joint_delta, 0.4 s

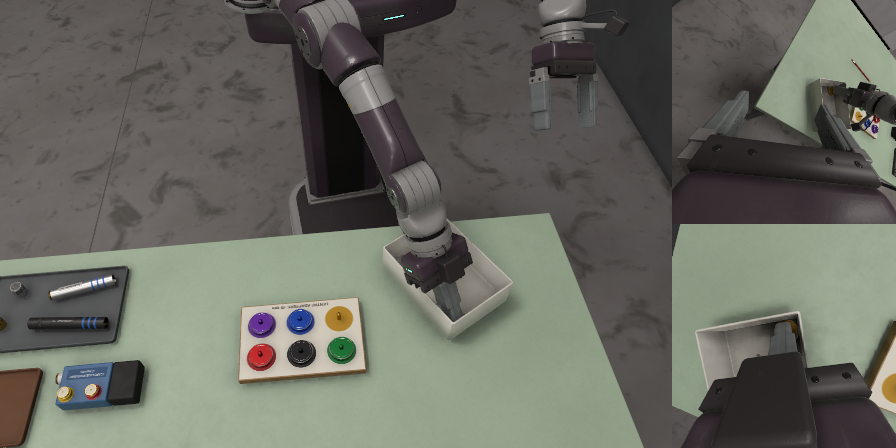R joints -18 87 0 35 6 26 -10, 712 31 889, 49 21 -85, 39 -92 0, 0. L joints 21 -8 64 95 -55 -25 -122, 493 276 1048, 72 -9 -69, 19 -93 32, 94. Torso joints 787. Camera 1090 -192 1669, -60 7 -79, 18 98 -5

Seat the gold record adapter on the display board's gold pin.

R491485522524496466510501 L500501500499499500500500
